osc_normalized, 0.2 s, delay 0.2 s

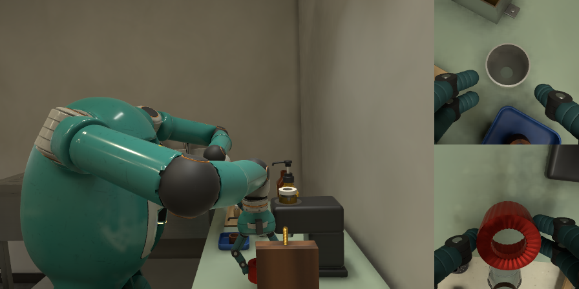R 399 -116 63, 1 1 -100, 99 16 1, 46, tips 0 -32 145, 12 32 147, -12 32 146. L 384 205 98, 47 23 -85, 45 -89 0, 53, tips 0 36 145, 12 -34 146, -12 -35 147. Base. Camera 394 -868 460, -10 99 -12, 99 10 -6

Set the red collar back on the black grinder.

[0.026, 0.033, 0.287, 0.001, -0.009, 0.052, 0.49, 0.000, 0.000, 0.000, 0.000, 0.000, 0.000, 0.000, 0.000, 0.000, 0.000, 0.000, 0.000, 0.000, 0.000, 0.000, 0.15, 0.000, 0.000, 0.000, 0.000, 0.000, 0.000, 0.000, 0.000, 0.000, 0.000, 0.000, 0.000]
